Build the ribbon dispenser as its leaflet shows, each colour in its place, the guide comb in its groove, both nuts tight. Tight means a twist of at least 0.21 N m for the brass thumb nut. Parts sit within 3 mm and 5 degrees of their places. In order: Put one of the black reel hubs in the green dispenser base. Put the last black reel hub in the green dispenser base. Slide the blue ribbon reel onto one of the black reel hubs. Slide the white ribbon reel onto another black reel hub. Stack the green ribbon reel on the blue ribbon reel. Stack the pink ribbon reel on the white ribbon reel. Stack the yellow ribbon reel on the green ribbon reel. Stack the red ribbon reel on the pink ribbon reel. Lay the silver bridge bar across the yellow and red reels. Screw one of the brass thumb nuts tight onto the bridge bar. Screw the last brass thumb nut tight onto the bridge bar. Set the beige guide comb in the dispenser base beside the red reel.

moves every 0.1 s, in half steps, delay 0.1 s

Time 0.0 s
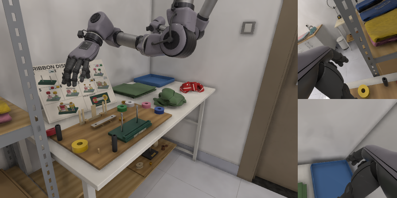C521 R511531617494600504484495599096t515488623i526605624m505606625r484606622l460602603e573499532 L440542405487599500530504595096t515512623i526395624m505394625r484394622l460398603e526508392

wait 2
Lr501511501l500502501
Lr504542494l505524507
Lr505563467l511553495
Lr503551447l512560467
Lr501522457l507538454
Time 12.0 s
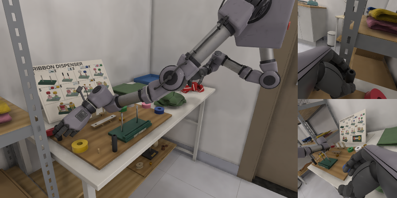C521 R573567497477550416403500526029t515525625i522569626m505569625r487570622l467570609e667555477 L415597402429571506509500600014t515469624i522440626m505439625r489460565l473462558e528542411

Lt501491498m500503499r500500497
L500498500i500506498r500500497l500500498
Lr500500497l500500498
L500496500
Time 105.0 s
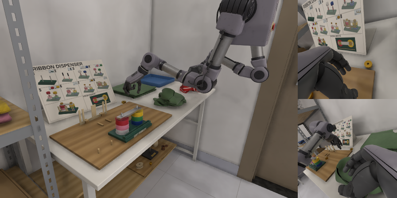C521 R579567528477550416403500526029t515525625i522569626m505569625r487570622l467570609e673555509 L481586500503599512598495518043t515482625i523424625m505424625r489460566l473462559e575557465

L476508522494464500500
L478510521494464500500
L478510521492464501500
L478508521491464499500
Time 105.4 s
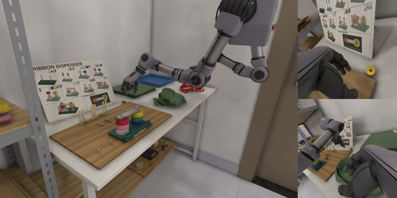C521 R579567528477550416403500526029t515525625i522569626m505569625r487570622l467570609e673555509 L476588505500600507590497543043t515482625i523424625m505424625r489460566l473462559e569553474

L478508521493464498500
L479508519494466500500
L481508518494470500500
L485508517496476500500
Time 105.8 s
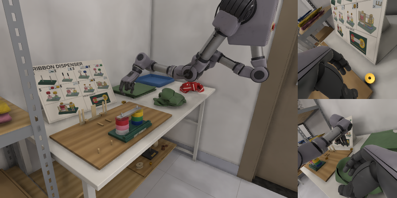C521 R579567529477550416403500526029t515525625i522569626m505569625r487570622l467570609e673555509 L472590509500600502577499564043t515482625i523424625m505424625r489460566l473462559e560546481

L487504511496482500500
hold
L498500501
L502502499500500500500
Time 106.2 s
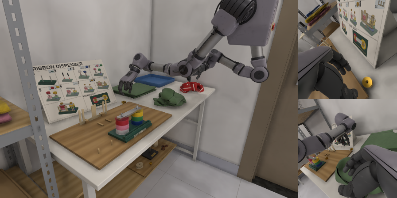C521 R579567529477550416403500526029t515525625i522569626m505569625r487570622l467570609e673555509 L470590510500600500571500570043t515482625i523424625m505424625r489460566l473462559e557543484

hold
L498504501
L490522508
L484542515
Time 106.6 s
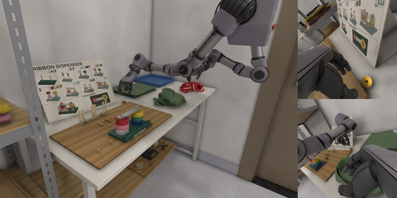C521 R579567528477550416403500526029t515525625i522569626m505569625r487570622l467570609e673555509 L469594511500600500571500570043t515482625i523424625m505424625r489460566l473462559e556543484

L482556520
L482564520t500498500i500501500m500502500
L487556511t500494500i500504500m500505500
L493540505i500504500
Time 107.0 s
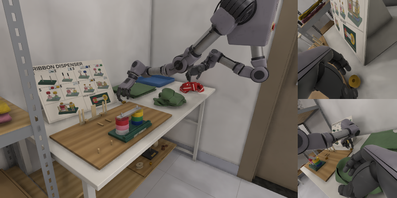C521 R579567529477550416403500526029t515525625i522569626m505569625r487570622l467570609e673555509 L466605515500600500571500570039t515480625i523425625m505426625r489460566l473462559e549537487

L498522501t500495500i500504500m500505500
Lt500495500i500504500m500505500
Li500504500m500505500
L502504499500498500500t501495500i500504500m500505500
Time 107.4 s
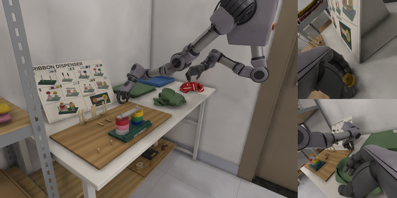C521 R579567529477550416403500526029t515525625i522569626m505569625r487570622l467570609e673555509 L465607515500600500571500570029t514476625i522431625m505432625r489460566l473462559e548536487

Lt501494499i500504500m500505500
L501504497t501493499i500504500m500505500
Lt501498499i500504500m500500499
L501500497i500504500m500499499
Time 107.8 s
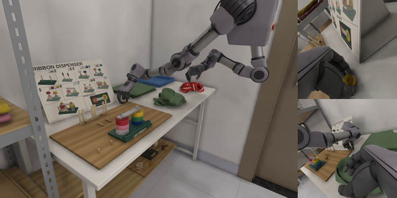C521 R579567529477550416403500526029t515525625i522569626m505569625r487570622l467570609e673555509 L465607515500600500571500571025t514475625i522435625m505435625r489460566l473462559e547536487

L501498497t501497499i500499500m500502499
Lt501490498i500502499m500505499r500500499l500500499
L500494500t502484496i500506498m500508498r500500497l500500497
L500474500t501484496i499508498m500508497
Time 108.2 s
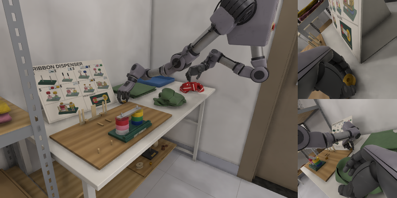C521 R579567529477550416403500526029t515525625i522569626m505569625r487570622l467570609e673555509 L466606515500600500570500571022t515472624i522435625m505436625r489460564l473462557e548536487

L502454499500504500500t501488497i500506498r500500497
L510442487500514500500m500507498r500500497l500500498
L522442474500526500500t501487497i500506498l500500498
L531452464500534500500t501486497r500500497l500500498
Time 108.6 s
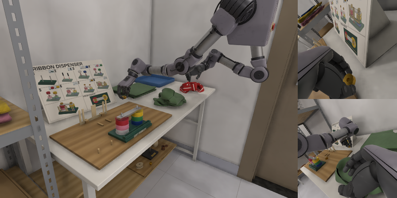C521 R578567529477550416403500526029t515525625i522569626m505569625r487570622l467570609e673555509 L468595512500600501577500564022t514473624i522435625m505436625r489460561l473462555e556543483

L533460464500536500500t501484496i499507498m500508497l500499498
L532462462498538501500t502483495i499508498m500509496r500499497l500499498
L531462464498538501500l500499498
L531462462499538498500r500499498l500499498
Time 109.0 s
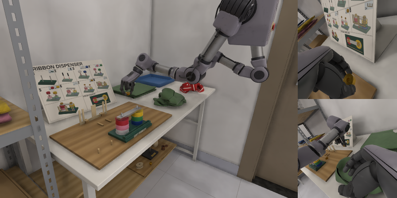C521 R579567529478550416403500526029t515525625i522569626m505569625r487570622l467570609e673555509 L475587504499600500592501540021t514472624i522435625m505436625r488459558l473461553e568552475

L529464463499538498500r500499498
L529464463500538500500
L531464464500536500500
L531464464499536498500
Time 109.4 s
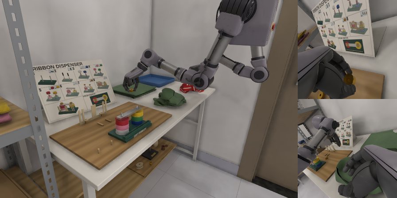C521 R579567529478550416403500526029t515525625i522569626m505569625r487570622l467570609e673555509 L481579496500600500599500513021t515472624i522435625m505436625r488458556l472460551e576557467

L528466466499534498500
L520472473500526500500
L514480482500518500500t501486496i499507498m500508497r500499500l500499499
L510490492499510498500t500489497i500506498m500507497
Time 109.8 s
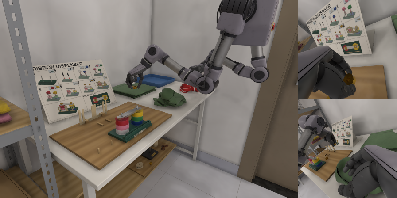C521 R579567528477550416403500526029t515525625i522569626m505569625r487570622l467570609e673555509 L486573490500600500600500492022t514472624i522435625m505436625r488457556l472460551e578559460

L503498497
Li500505499
Lt501488497
hold
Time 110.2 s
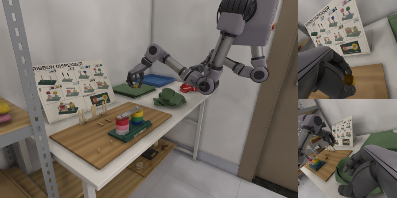C521 R579567529477550416403500526029t515525625i522569626m505569625r487570622l467570609e673555509 L487573490501600500600499492022t514473624i522435625m505437625r488457556l472460550e578559459

hold
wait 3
B498503500
B491511500
L499500496 B482521500
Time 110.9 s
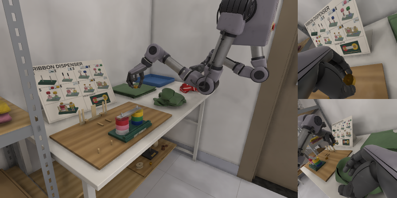C521 R579567528477550416403500526029t515525625i522569626m505569625r487570622l467570609e673555507 L486573490501600500600499492022t514473624i522436625m505437625r488457556l472460550e578559457

B473531500
B467539500
B462544500
B460547500
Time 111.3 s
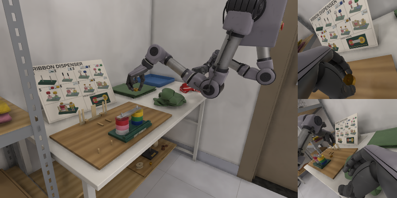C521 R580567510478550416403500526029t515525625i522569626m505569625r487570622l467570609e675555487 L488573471501600500600499492022t514473624i522436625m505437625r488457556l472460550e580559437

B460547500
B464542501
B469536501
B477527500
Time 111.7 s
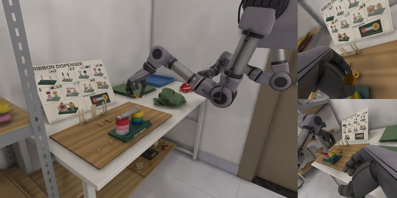C521 R583567481478550416403500526029t515525625i522569626m505569625r487570622l467570609e678555463 L491573443501600500600499492022t514473624i522436625m505437625r488457556l472460550e582559412

B485518500
hold
hold
hold
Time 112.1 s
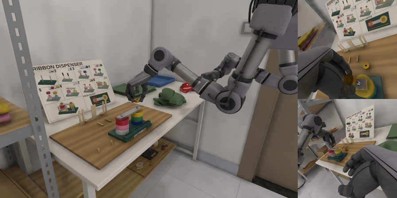C521 R583567475478550416403500526029t515525625i522569626m505569625r487570622l467570609e678555457 L491573437501600500600499492022t514473624i522436625m505437625r488457556l472460550e582559406

Lt502488497
hold
hold
hold
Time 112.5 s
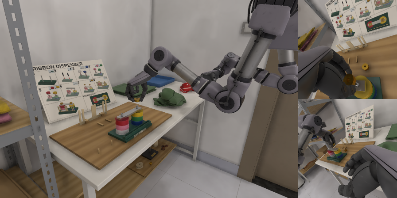C521 R583567476478550416403500526029t515525625i522569626m505569625r487570622l467570609e678555457 L491573438501600500600499492022t514473624i522435625m505437625r488457556l472460550e582559407

L501508502499500503500
L503514501498500505500
L503518503498500505500
L503518503498500505500
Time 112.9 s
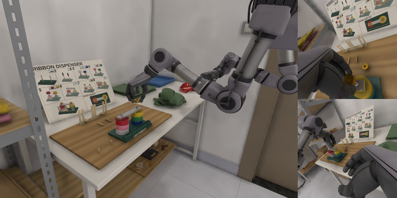C521 R583567476478550416403500526029t515525625i522569626m505569625r487570622l467570609e678555457 L491575438498600499600502492022t514473624i522435625m505437625r488457556l472460550e585559407

L501514502
L500510500
L500510500
L500510500
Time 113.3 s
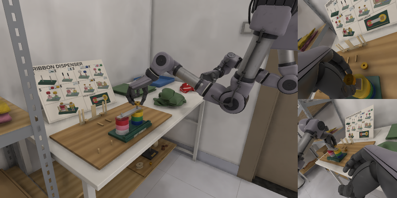C521 R583567476478550416403500526029t515525625i522569626m505569625r487570622l467570609e678555457 L492578438497600498600503492022t514473624i522435625m505437625r488457556l472460550e587559407

L500508500
hold
hold
hold
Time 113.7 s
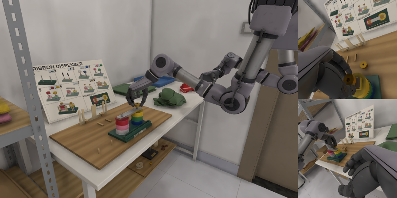C521 R583567476478550416403500526029t515525625i522569626m505569625r487570622l467570609e678555457 L492579438497600498600503492022t514473624i522435625m505437625r488457556l472460550e587559406

hold
hold
L501498502
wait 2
L501500502t501487497i500506498m500508497
Lt501488498
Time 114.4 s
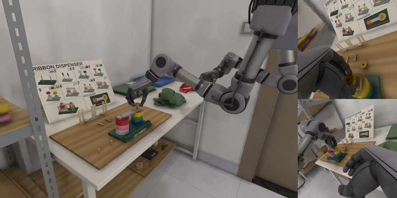C521 R583567476478550416403500526029t515525625i522569626m505569625r487570622l467570609e678555457 L492579438497600498600503492022t514473624i522435625m505437625r488457556l472460550e587559406

Lt501487497
L500504500503500497500t501486497
L497508499503508492500
L497508499502546493500t502487497
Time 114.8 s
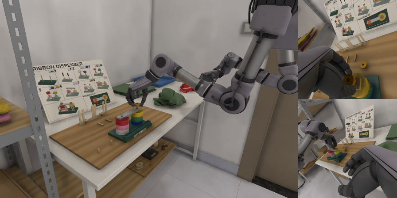C521 R583567476478550416403500526029t515525625i522569626m505569625r487570622l467570609e678555457 L491580438498600499600502491022t514473624i522436625m505437625r488457556l472460550e586560405

L500504500501586497500t502492498i500503499m500506497
L500500500502606499500t502490498
L500502500502614499500t501492498m500505498
L500500500502614499500t500497500i500501500m500501500
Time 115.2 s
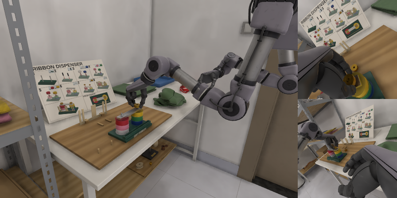C521 R583567476478550416403500526029t515525625i522569626m505569625r487570622l467570609e678555457 L491580438500600499576500434022t515474625i522436625m505437624r488457556l472460550e573559384

L498500501502604499500t499500500i500499500m500499501
L482498505502562499500t499500500
L468496512502514499500t499500500i500499500m500498500
L470496522502492499500t499499499i500499500m500498500
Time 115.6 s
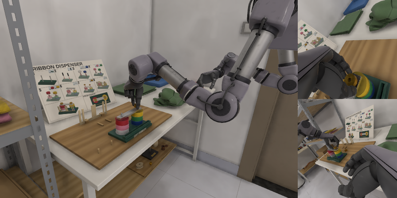C521 R583567476478550416403500526029t515525625i522569626m505569625r487570622l467570609e678555457 L488580439500600500528500404028t515478625i522435625m505436625r488457556l472460550e560554377

L477498528502486499500t499500499i500497500m500496500
L485500529500486500500t501501499i501493500m500492500r500501503l500501503
L496500527500486500500t502503499i501489501m500489500r500501505l501502505
L502500527500486500500t503503499m500491500r500501505l501503506
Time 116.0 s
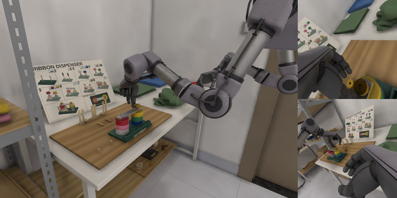C521 R583567476478550416403500526029t515525625i522569626m505569625r487570622l467570609e678555457 L485580444500600500537500407042t511485624i523428625m505428625r488458558l472461553e559555385

L507500523500486500500t505500499r500501505l500502505
L512500521500484500500t507498500r500501505l500501504
L519502516500484500500t509497500r500501504
L525502510499484498500t511498501
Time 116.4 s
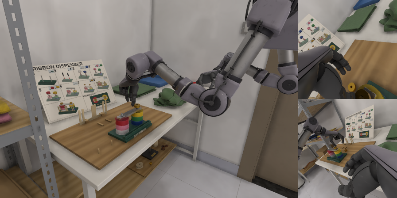C521 R583567476478550416403500526029t515525625i522569626m505569625r487570622l467570609e678555457 L485579447499600500544500410045t508483623i523423626m505423625r489459564l473463558e563556390

L527504503499484498500t511503501r500501501
L521504492500484500500t507506501
L518504485500484500500t503507501
L513502482500486500500t499505501
